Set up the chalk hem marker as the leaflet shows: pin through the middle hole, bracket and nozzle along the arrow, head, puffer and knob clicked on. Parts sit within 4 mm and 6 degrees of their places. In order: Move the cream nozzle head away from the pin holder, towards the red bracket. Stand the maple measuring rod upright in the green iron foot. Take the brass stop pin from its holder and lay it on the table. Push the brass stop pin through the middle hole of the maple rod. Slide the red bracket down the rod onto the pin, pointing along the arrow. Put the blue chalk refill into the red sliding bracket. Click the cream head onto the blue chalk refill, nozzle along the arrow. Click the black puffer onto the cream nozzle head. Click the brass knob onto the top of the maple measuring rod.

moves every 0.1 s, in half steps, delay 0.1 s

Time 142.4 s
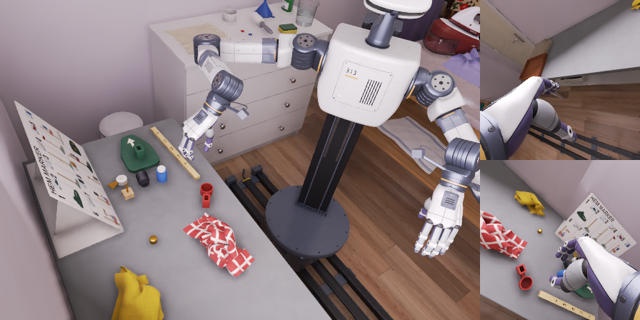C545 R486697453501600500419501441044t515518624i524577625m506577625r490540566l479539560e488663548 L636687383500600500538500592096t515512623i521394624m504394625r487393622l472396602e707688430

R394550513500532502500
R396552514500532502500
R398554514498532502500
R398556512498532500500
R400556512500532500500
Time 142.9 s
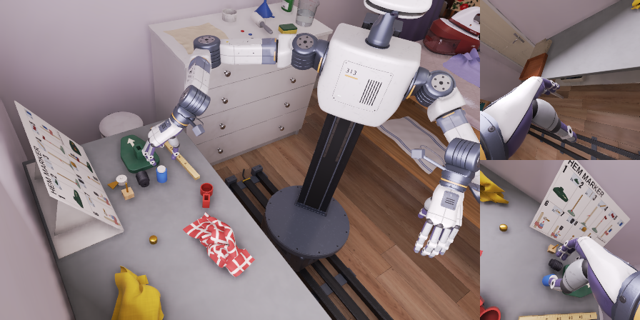C545 R458711457500600500406500466049t515515625i524579625m506579625r490540566l478539560e489665549 L636687383500600500538500592096t515512623i521394624m504394625r487393622l472396602e707688430

R400560510500532502500
R402562510500532502500
R402564510500532502500
R412562509500528502500
R427558507500524502500
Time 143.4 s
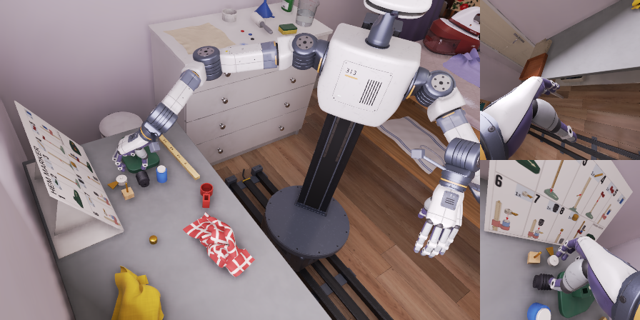C545 R432727460501600500400501494049t515515625i524579625m506579625r490540566l478539560e490671540 L636687383500600500538500592096t515512623i521394624m504394625r487393622l472396602e707688430

R449546504500516502500
R472530501500510502500
R488516501
R496506500
hold
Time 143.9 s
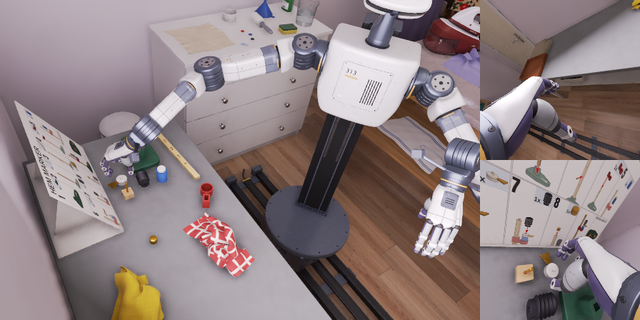C545 R422735461500600500400500504049t515515625i524579625m506579625r490540566l478539560e492675530 L636687383500600500538500592096t515512623i521394624m504394625r487393622l472396602e707688430

hold
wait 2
R500508500500502500500
R500520500
R500532500
R500536502t500506500i500495500m500495500
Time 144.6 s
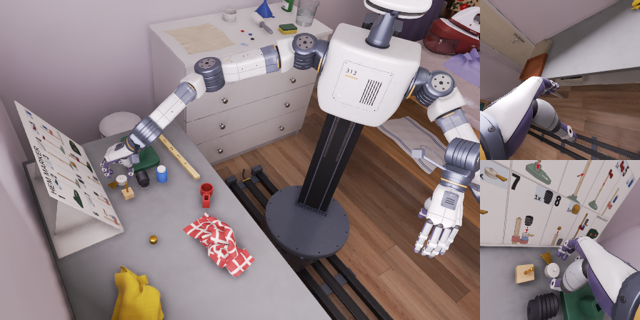C545 R422737461500600500400500505049t515515625i524579625m506579625r490540566l478539560e492676529 L636687383500600500538500592096t515512623i521394624m504394625r487393622l472396602e707688430

R500530502
R500518500500498500500t500506500i500495500m500495500
Rt500505500i500495500m500495500
Rt500505500i500495500m500495500
Rt500505500i500495500m500495500
